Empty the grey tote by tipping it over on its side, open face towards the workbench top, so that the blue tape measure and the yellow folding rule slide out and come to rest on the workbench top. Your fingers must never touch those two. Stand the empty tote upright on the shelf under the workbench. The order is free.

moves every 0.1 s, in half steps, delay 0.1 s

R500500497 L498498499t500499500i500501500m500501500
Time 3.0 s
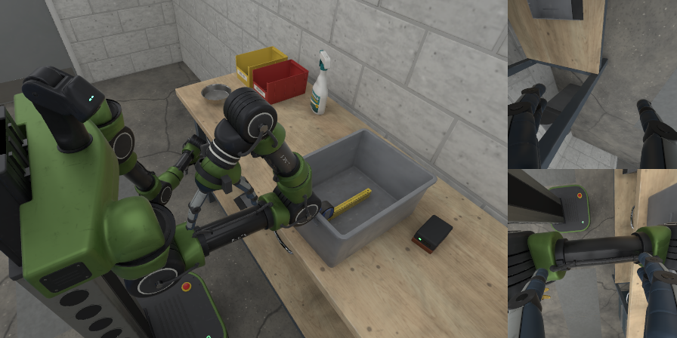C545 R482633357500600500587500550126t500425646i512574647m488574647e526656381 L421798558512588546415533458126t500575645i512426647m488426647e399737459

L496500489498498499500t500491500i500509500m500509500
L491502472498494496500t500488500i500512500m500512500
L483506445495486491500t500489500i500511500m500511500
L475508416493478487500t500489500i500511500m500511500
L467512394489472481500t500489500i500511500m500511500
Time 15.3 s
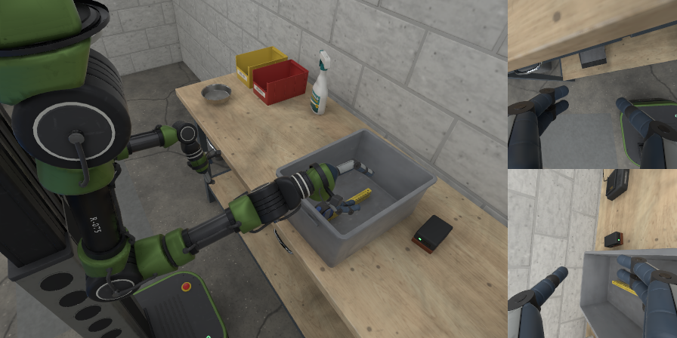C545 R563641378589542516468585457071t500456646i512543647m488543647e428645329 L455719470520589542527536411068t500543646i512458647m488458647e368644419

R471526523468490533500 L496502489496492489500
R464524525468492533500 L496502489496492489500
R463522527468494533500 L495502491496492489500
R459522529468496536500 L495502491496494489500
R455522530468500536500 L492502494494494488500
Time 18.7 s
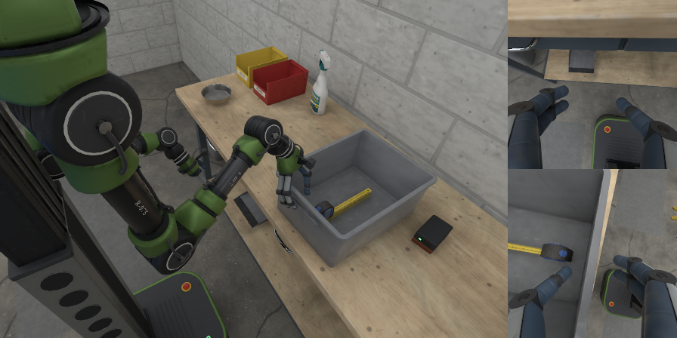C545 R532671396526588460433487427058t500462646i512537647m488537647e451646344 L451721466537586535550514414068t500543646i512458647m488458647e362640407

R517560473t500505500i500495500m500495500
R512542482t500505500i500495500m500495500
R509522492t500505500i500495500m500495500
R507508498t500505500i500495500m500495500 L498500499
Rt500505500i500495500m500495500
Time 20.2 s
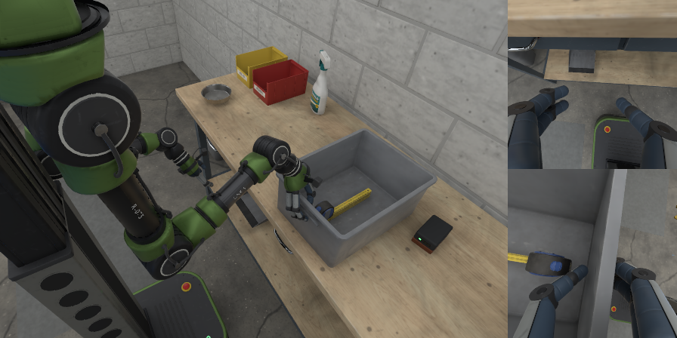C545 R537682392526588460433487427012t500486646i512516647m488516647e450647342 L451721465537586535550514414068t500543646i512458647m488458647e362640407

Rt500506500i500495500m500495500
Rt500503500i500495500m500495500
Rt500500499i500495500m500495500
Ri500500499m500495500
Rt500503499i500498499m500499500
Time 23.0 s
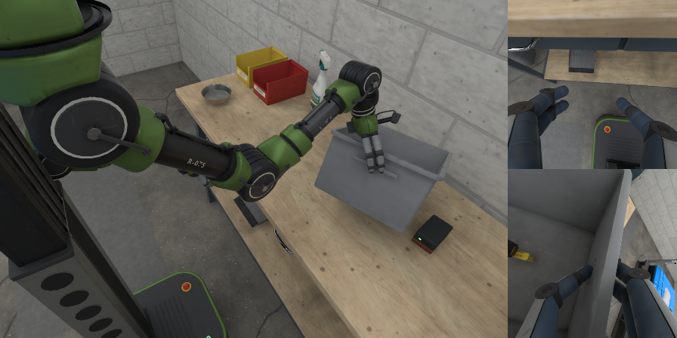C545 R581641400525572435482438424000t500493644i512513648m488503644e496621374 L451721465537586535550514414068t500543646i512458647m488458647e362640407

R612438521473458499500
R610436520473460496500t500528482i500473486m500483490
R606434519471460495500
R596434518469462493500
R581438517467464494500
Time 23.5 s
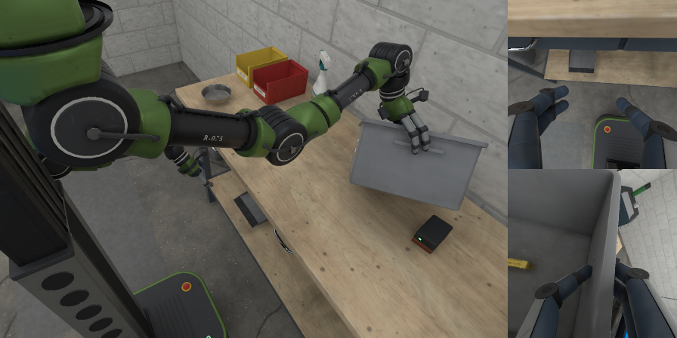C545 R606629405545558432501423436000t500493644i512511648m488503644e510602382 L451721465537586535550514414068t500543646i512458647m488458647e361639407

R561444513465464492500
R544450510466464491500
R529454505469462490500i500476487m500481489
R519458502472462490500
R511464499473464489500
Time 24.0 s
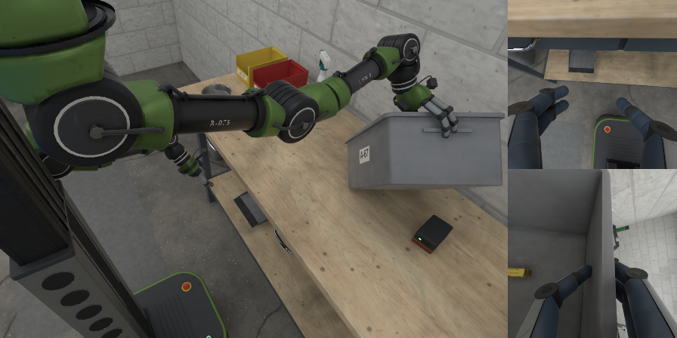C545 R619619408564539435512410457000t500493644i512509647m488504645e515590386 L451721466537586535550514414068t500543646i512458647m488458647e361639407

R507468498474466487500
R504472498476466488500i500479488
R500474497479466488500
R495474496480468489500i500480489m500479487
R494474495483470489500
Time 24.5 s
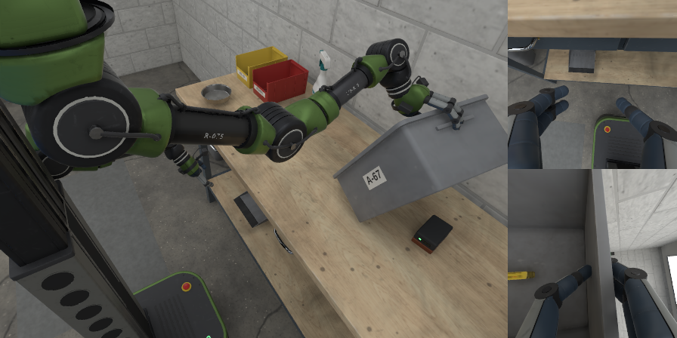C545 R622614408582524448513404477000t500493644i512507646m488505645e510601384 L451721466537586535550514414068t500543646i512458647m488458647e361639407

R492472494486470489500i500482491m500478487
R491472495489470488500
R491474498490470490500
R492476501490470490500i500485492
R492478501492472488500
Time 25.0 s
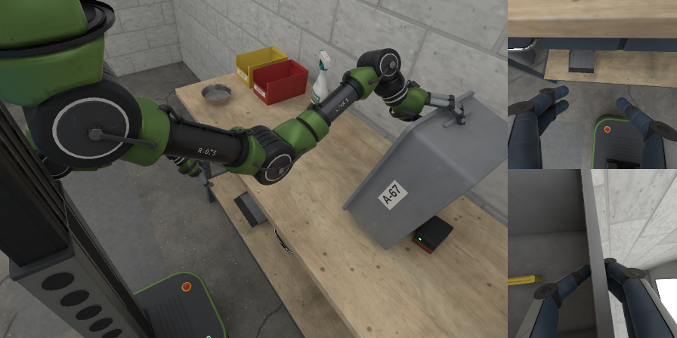C545 R621610408593514466511401489000t500492645i512505646m488505645e504612378 L451721465537586535550514414068t500543646i512458647m488458647e361639406

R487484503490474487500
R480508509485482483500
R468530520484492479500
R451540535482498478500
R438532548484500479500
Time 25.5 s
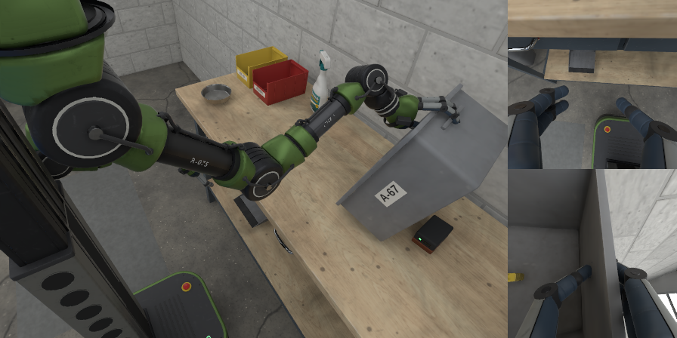C545 R619613410598501479501400499000t500492644i512508646m488504645e498620374 L451721465537586535550514414068t500543646i512458647m488458647e361639407

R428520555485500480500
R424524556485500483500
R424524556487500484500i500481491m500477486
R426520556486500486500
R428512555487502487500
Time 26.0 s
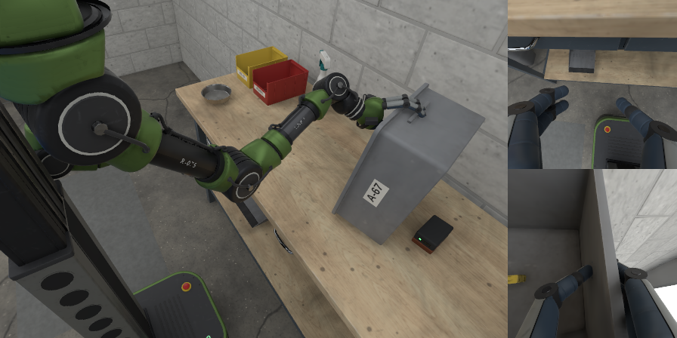C545 R604617423597486480488401510000t500493644i512508647m488505645e488626376 L451721466537586535550514414068t500543646i512458647m488458647e362639407

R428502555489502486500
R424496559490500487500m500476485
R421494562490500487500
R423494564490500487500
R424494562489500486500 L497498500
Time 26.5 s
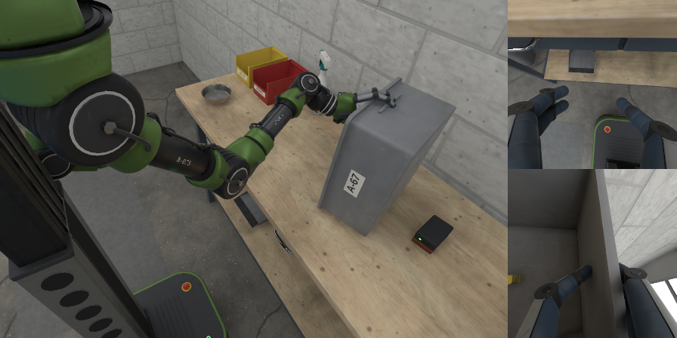C545 R589617435595477482480404518000t500493644i512508647m488505645e480628380 L451721465537586536550514414068t500543646i512458647m488458647e362640407

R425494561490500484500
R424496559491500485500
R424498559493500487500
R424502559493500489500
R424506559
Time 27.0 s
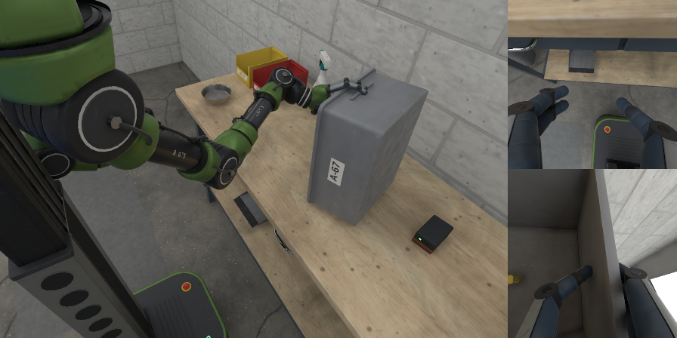C545 R574616448594469484473407523000t500493644i512508647m488505645e474627386 L451721465537586535550514414068t500543646i512458647m488458647e361639407

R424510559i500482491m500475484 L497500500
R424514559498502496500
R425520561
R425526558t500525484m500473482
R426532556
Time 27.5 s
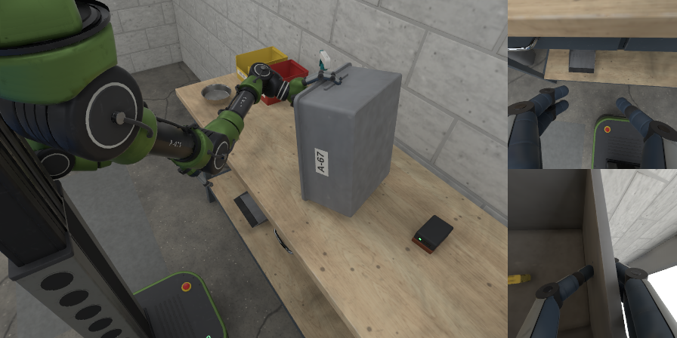C545 R558617461592465484469408525000t500495643i512509647m488508646e469623394 L451721466537586535550514414068t500543646i512458647m488458647e362640407

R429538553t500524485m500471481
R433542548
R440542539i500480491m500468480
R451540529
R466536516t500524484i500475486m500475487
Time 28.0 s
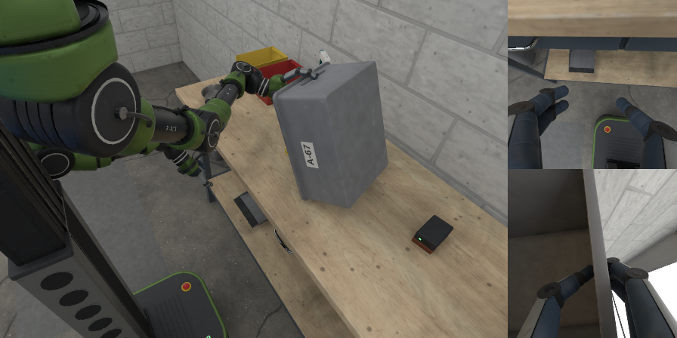C545 R544621474592464484468409525000t500497643i512510647m488510646e464615403 L451721466537586535550514414068t500543646i512458647m488458647e362640407

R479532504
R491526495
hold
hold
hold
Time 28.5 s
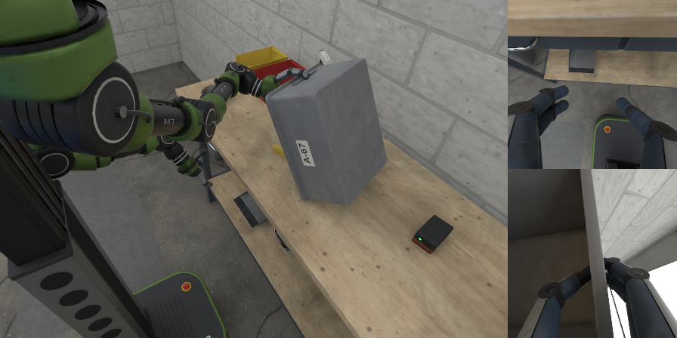C545 R540624477592464484468409525000t500498643i512511647m488512647e462611408 L451721466537586535550514414068t500543646i512458647m488458647e362640407

R516510477502500507500
R533500462506500512500
R559488440509502515500
R581478422512502517500
R596476410510502516500
R601478407510500516500
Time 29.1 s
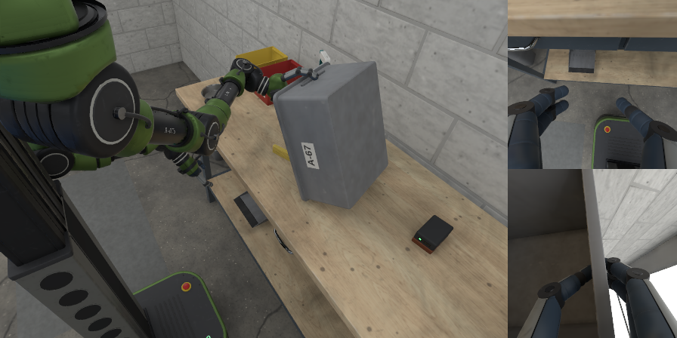C545 R547620470594470483473406521000t500498643i512511647m488512647e465618401 L451721466537586535550514414068t500543646i512458647m488458647e362640407

R603484408510500516500
R601488410513500518500
R601492410518500522500m500476488
R601494410523500526500
R597496406526502529500 L498498499
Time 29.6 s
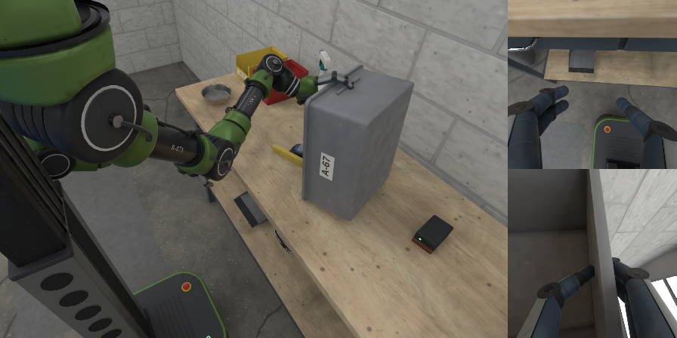C545 R569617451597483480486402512000t500497643i512510647m488509646e473625390 L451721465537586535550514414068t500543646i512458647m488458647e362640407

R587492398526504529500m500479490 L500496497
R562478388526508529500 L506488489
R538472376524510527500 L518478484498500499500
R513472369523514526500 L534460474496502499500
R496474365521518522500 L549442465493502497500
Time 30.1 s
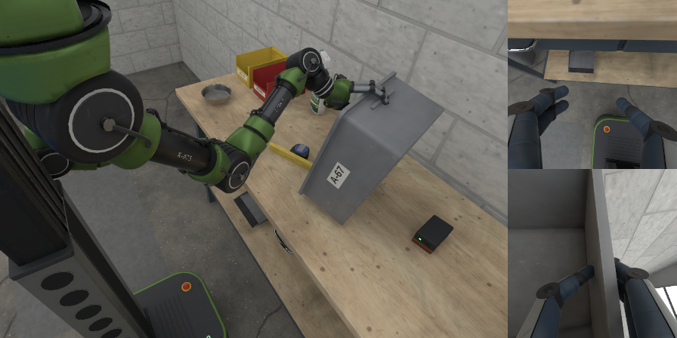C545 R586615431597508476506400494000t500496643i512510647m488508646e482626382 L452719465537586535550513414068t500543646i512458647m488458647e361639408

R480478366517520517500i500477488 L557432458493502497500
R469482367514520511500 L558428457491500495500
R465488369511520509500 L560428458491500495500
R463494370508518506500 L558428460491500495500
R466500370505518504500 L561428459491502495500
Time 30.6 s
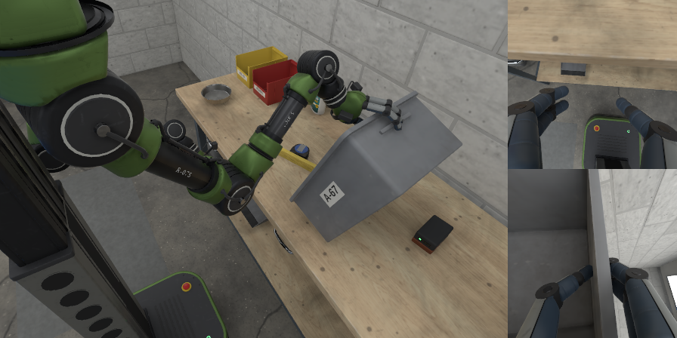C545 R583613403591524466518404480000t500494643i512508646m488507646e482632370 L464706457539587530550508414068t500543646i512458647m488458647e358640415

R469506370504516501500 L561428457491502495500
R470506368504516501500t500527482i500480490m500481490 L562428458492502494500
R472508369506516502500 L561430457492500494500
R476514367508516506500t500528481 L562430458491500495500
R484520367512514510500 L564430456491500495500
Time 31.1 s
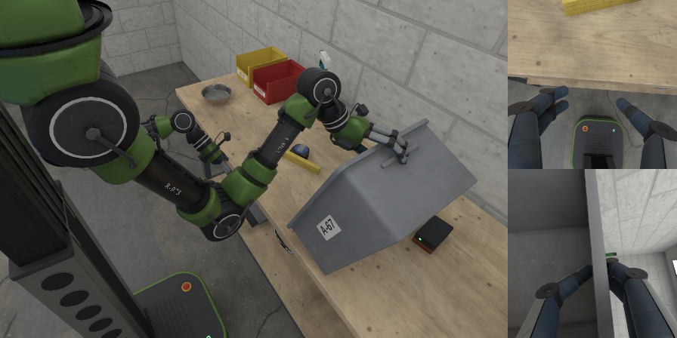C545 R577614375586527457517405474000t500495643i512509646m488508647e477638358 L478691448542587525549501413068t500543646i512458647m488458647e363643423

R499526368517510514500t500526483i500477488m500479489 L566432456491500495500
R516534372523508516500 L568434454491500495500
R534542376526504519500i500474487m500477488 L568436454491500495500
R546550383531502520500 L569438453491500495500
R554558389532500521500 L569440453491500495500
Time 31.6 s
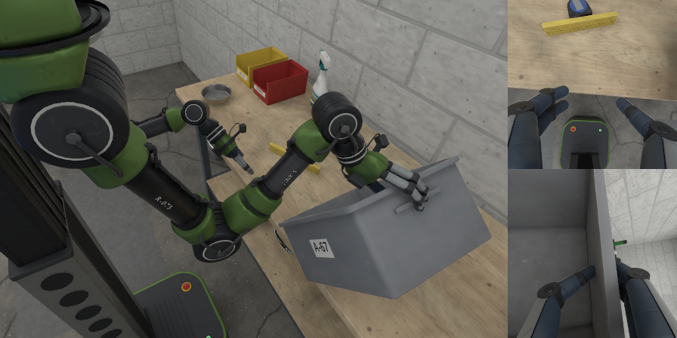C545 R579618347580539456522411460000t500498642i512512647m488510647e478640347 L492677439545587519549494413068t500543646i512458647m488458647e375646429

R555564397534500522500 L570444451491500495500
R550568409535500520500 L573448451491500495500
R538572428536500522500 L574452449493500497500
R510576478538500520500 L574460447493500497500
R480578528536498522500 L572468443493500497500
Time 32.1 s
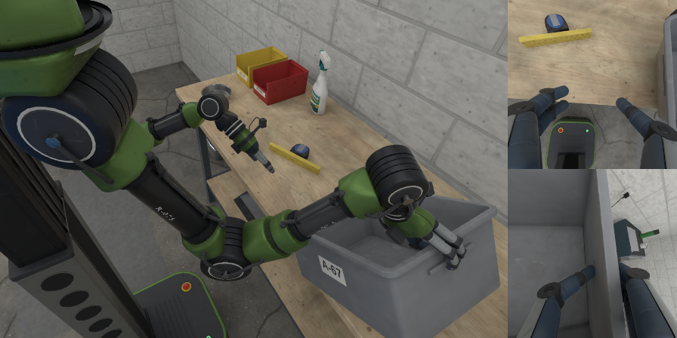C545 R590633326573561468534427440000t500497643i512511647m488509647e486637335 L508665428547587514549487414068t500543646i512458647m488458647e391647432

R458578571535498520500 L573482441494500498500
R449576585533498519500 L571492441494500498500
R462568567527500517500 L560502451496500499500
R478554536523500513500 L543504463
R491534511 L523502478
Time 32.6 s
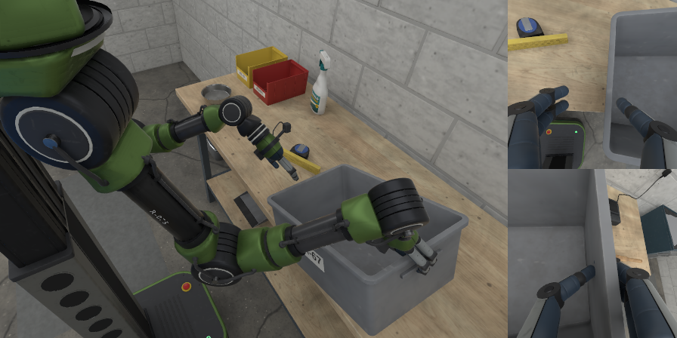C545 R584650336563576485543450425000t500497643i512511647m488509647e481640334 L524662416548587511550483415068t500543646i512458647m488458647e407645430

L507500488
hold
hold
hold
hold
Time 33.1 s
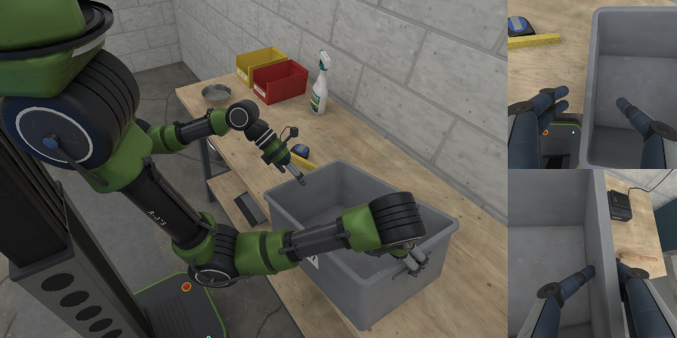C545 R584655337560579490544456422000t500497643i512511647m488509647e480640334 L528663413548587510549483415068t500543646i512458647m488458647e410645430

hold
hold
L496498502
L495498503
hold
hold
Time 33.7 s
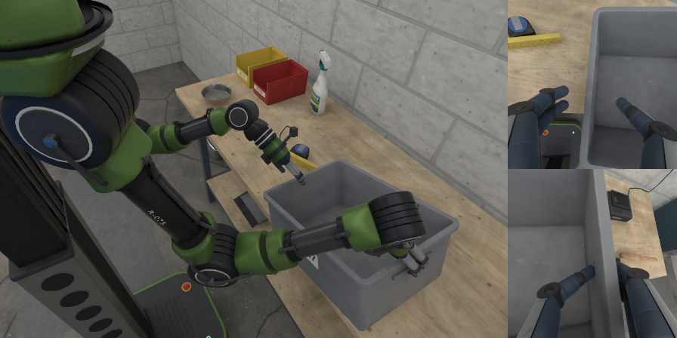C545 R584655338560579490544456422000t500497643i512511647m488509647e480640334 L527663413548587510549483415068t500543646i512458647m488458647e410645430

hold
hold
L506516502502500501500t500495500i500505500m500505500
L517534504503500503500
L531558507505500504500t500495500i500505500m500505500
L537572509t500495500i500505500m500505500
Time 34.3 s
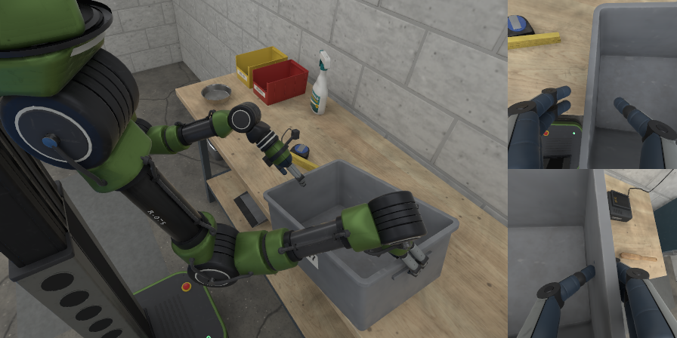C545 R584655338560579490544456422000t500497643i512511647m488509647e480640334 L529666414547587511550484415061t500539646i512462647m488462647e411644430

L540578511504502501500t500495500i500505500m500505500
L537576512t500495500i500505500m500505500
L529560508t500495500i500505500m500505500
L520540504t500495500i500505500m500505500
L510520500t500495500i500505500m500505500
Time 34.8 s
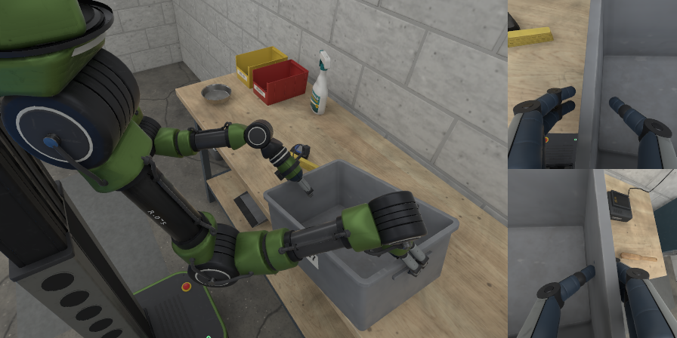C545 R584655338560579489544456422000t500497643i512511647m488509647e480640334 L538682415546588513549487414047t500532646i512468647m488468647e417643430

L504506498t500495500i500505500m500505500
L501498496t500495500i500505500m500505500
Rt500524484i500474486m500478489 L499496494t500495500i500505500m500505500
Lt500495500i500505500m500505500
L498496496t500495500i500505500m500505500
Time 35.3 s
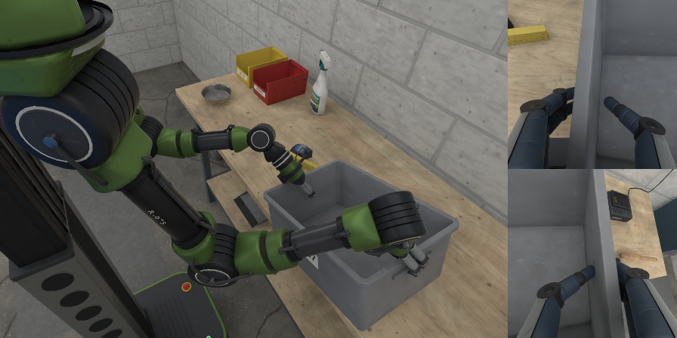C545 R584655338560579489544456422000t500497643i512511647m488509647e480640334 L539683415546588513549487414032t500525646i512476647m488476647e418642429

Lt500495500i500505500m500505500
Lt500495500i500505500m500505500
Lt500495500i500505500m500505500
Lt500495500i500505500m500505500
Lt500495500i500505500m500505500
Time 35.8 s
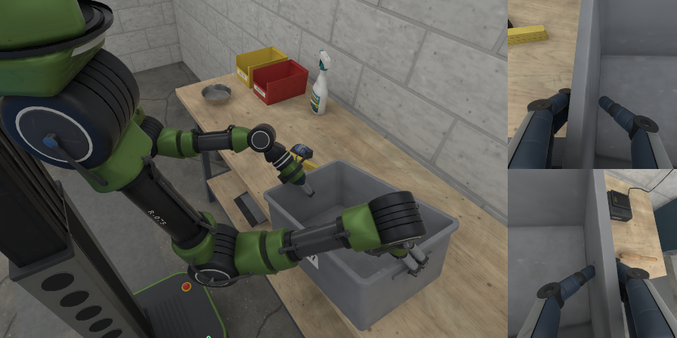C545 R584655338560579489544456422000t500497643i512511647m488509647e480640334 L540683414546588513549487414017t500517646i512483647m488483647e419642429

Lt500495500i500505500m500505500
Lt500495500i500505500m500505500
Lt500494500i500505500m500505500
Lt500494500i500505500m500505500
Lt500500499i500505500m500505500
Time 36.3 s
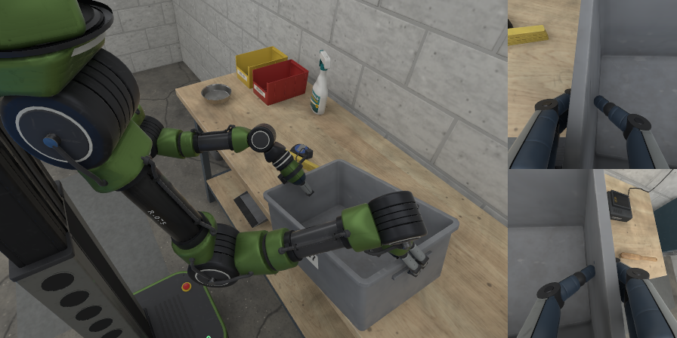C545 R584655338560579490544456422000t500497643i512511647m488509647e480640334 L540683414546588513549487414003t500510646i512490647m488490647e419642429

Lt500498499i500501500m500501500
Lt500487494i500509496m500508496
Lt500475487i500517491m500516491
Lt500470481i500523487m500522488
Li500523487m500521488
L496498502
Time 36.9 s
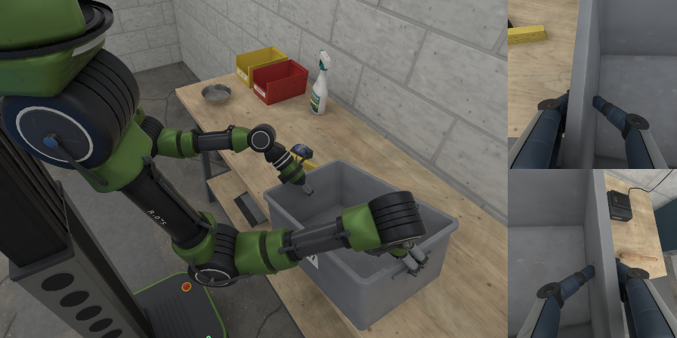C545 R584655338560579490544456422000t500497643i512511647m488509647e480640334 L540683414546588513549487414000t500507645i512492646m488494646e419642429

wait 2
R483490499503500500500 L485490503501500498500
R470490499506498499500 L472478506506500499500
R451496497516498503500 L450454511514500501500
R436504497525498504500 L431428519523500503500
R421516506531498510500 L413414528531498507500
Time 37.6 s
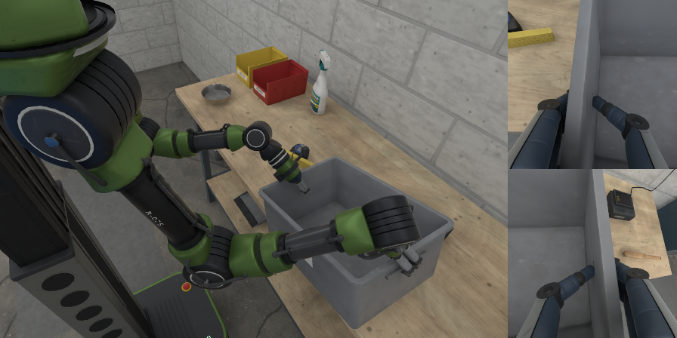C545 R579655338560580494545460420000t500496643i512510647m488509647e477641333 L535679415546587517549491413000t500507645i512492646m488494646e416643429

R414526518534498512500 L404410536534498509500
R406530534533498514500 L397418545530496511500
R398528546528498513500 L390432553524498512500
R388516556517498511500 L385452559514498508500i500524486
R381502561508500509500 L382470564505498507500
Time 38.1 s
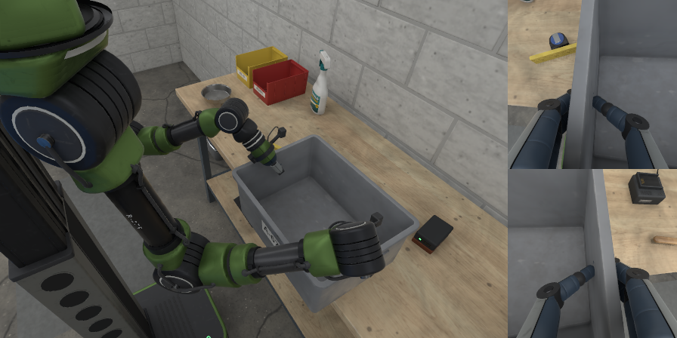C545 R561661343553584513548483414000t500496643i512510647m488509647e463645333 L514664424540585535550512414000t500507645i512493646m488494646e405646429

R376492564500500510500 L376482564499498507500
R374490563497500510500 L373488565497500510500
R374492560493498512500 L373492562494500513500
R372496556492498514500 L375496559493500515500
R374502555491498518500 L375502556491500518500
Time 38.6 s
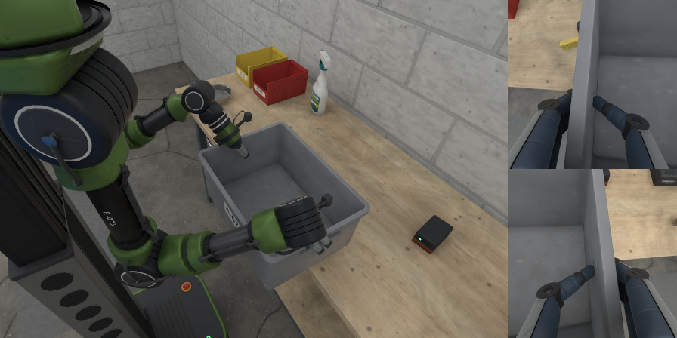C545 R535661357547588512549486414000t500496643i512510647m488509647e442647336 L489661437534588533549514414000t500507645i512493646m488494646e385647431

R372508551489500520500 L375508553489500520500
R374522548490500522500 L376520549489500520500
R376536542489500520500 L378536543491500518500
R384558532 L386558534494500513500
R393576524 L395576525
